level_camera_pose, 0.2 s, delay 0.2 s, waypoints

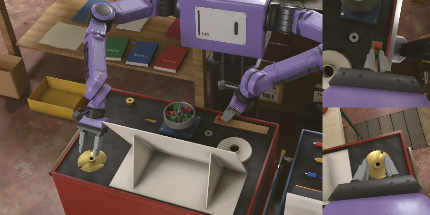R -355 1348 1233, -23 83 -51, -91 0 41, 45. L 127 1367 1385, -43 88 17, 38 1 93, 15. Base. Camera 1403, -6 69 73, 100 8 0
R411837558477583449409500541045 L532842596457588517538501593015 B500500500

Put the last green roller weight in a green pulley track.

L529832596454588508517500598009 B500500501
